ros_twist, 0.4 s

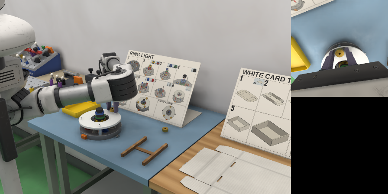R 692 5 76, 0 0 -100, -4 -100 0, 35. Base. Camera -219 -927 668, 72 58 -38, 62 -78 -2

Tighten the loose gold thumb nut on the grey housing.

twist: {linear: {x: -0.001, y: -0.001, z: 0.000}, angular: {x: 0.00, y: 0.00, z: 2.10}}
gripper: {position: 0.035}
cmd_vel: {linear: {x: 0.000, y: 0.000}, angular: {z: 0.000}}
